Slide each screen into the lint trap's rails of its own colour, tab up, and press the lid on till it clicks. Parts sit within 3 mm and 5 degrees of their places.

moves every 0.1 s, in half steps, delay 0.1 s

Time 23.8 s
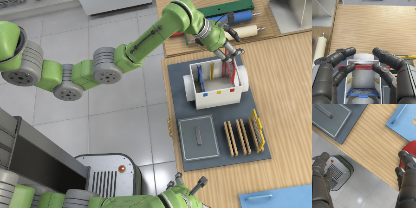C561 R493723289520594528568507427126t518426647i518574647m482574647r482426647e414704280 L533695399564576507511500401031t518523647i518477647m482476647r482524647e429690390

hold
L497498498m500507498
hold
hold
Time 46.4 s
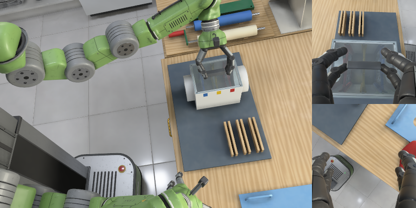C561 R493723289520594528568507427126t518426647i518574647m482574647r482426647e414704280 L519722395507577436401500489063t518540647i518460647m482460647r482541647e441684411

Lr500484498
L493490500
Lr500483498
hold
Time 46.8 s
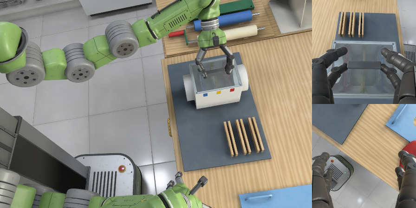C561 R493723289520594528568507427126t518426647i518574647m482574647r482426647e414704280 L519721395507576436401500489063t518540647i518460647m482460647r482541648e441684411

L497494498r500483497
hold
hold
Lm500516497r500483496
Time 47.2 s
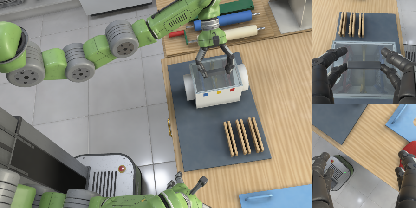C561 R493723289520594528568507427126t518426647i518574647m482574647r482426647e414704280 L519721395507576436401500489063t518540647i518460647m482460647r482541648e441684411

hold
L494496498r500483496
L496500499
L496502499t500505500i500495500m500512498r500487498
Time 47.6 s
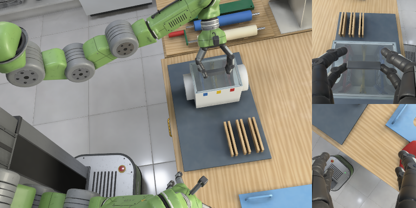C561 R493723289520594528568507427126t518426647i518574647m482574647r482426647e414704280 L519721395507576436401500489063t518540647i518460647m482459647r482540647e441684411

Lt500510500i500490500m500505499r500494499
L494498498t500510499i500489499m500501499r500497499
Li500493500m500500499r500498500
Lt500503500m500498500r500500499
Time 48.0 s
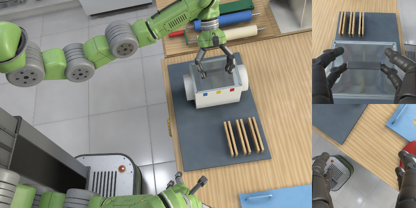C561 R493723289520594528568507427126t518426647i518574647m482574647r482426647e414704280 L519721396508576436401500489082t518549647i518451646m482458646r482541646e441684411

Lm500497500r500502500
Lm500496500r500503500
Lm500494500r500505501
Lm500494501r500507501
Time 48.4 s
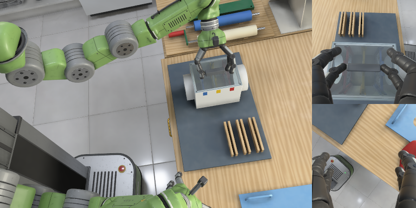C561 R493723289520594528568507427126t518426647i518574647m482574647r482426647e414704280 L519721395508576436401500489086t518551647i518449647m482456646r482543646e441684411

Lm500495500r500506500
hold
hold
Lr500501500
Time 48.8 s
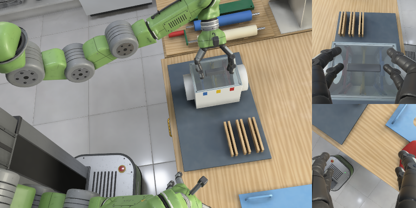C561 R493723289520594528568507427126t518426647i518574647m482574647r482426647e414704280 L519721395507576436401500489086t518551647i518449647m482449646r482550647e441684411

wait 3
L497488498
L496474499
L493454500
L488436499
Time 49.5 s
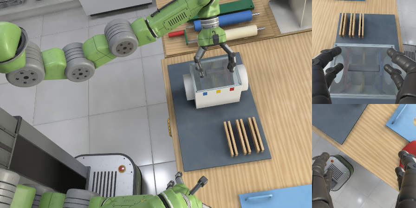C561 R493723289520594528568507427126t518426647i518574647m482574647r482426647e414704280 L519718396507576436401500489086t518551647i518449647m482449646r482551647e441682411

L481428496
L474432496
L475452497
L481472499
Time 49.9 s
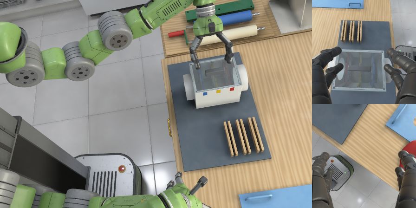C561 R493723289520594528568507427126t518426647i518574647m482574647r482426647e414704280 L515704395508577436401501488086t518551647i518449647m482449646r482551647e439673411

L490488497
hold
hold
L496498499
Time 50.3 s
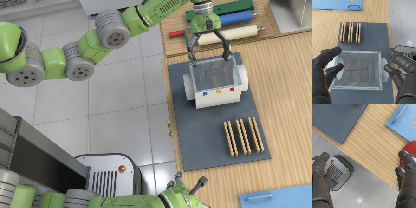C561 R493723289520594528568507427126t518426647i518574647m482574647r482426647e414704280 L514701395508576436401500489086t518551647i518449647m482449646r482551647e437670410

hold
hold
hold
hold
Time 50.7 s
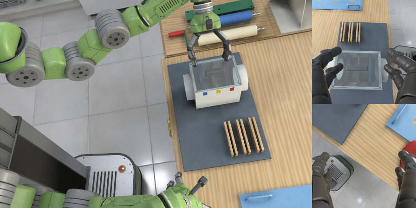C561 R493723289520594528568507427126t518426647i518574647m482574647r482426647e414704280 L514701395507576436401500489086t518551647i518449647m482449646r482551647e437670410

hold
hold
hold
hold
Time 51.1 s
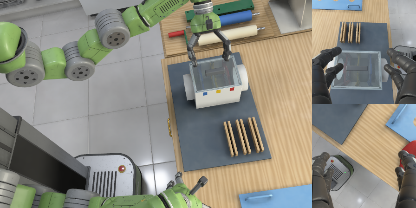C561 R493723289520594528568507427126t518426647i518574647m482574647r482426647e414704280 L514701395507576436401500489086t518551647i518449647m482449646r482551647e437670410

done
